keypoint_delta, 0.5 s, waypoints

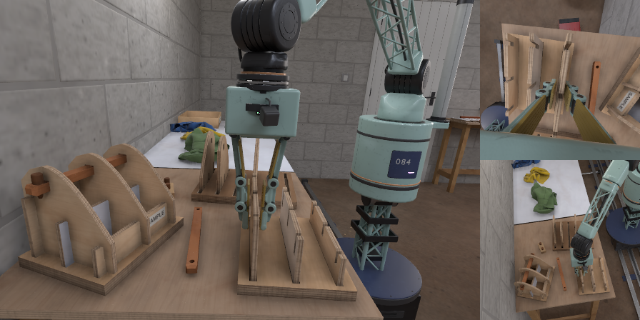R 39 256 497, 0 100 0, -100 0 4, 21. Camera 338, 1 28 96, 100 -4 0

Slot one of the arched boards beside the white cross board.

R500456500501499501501500501
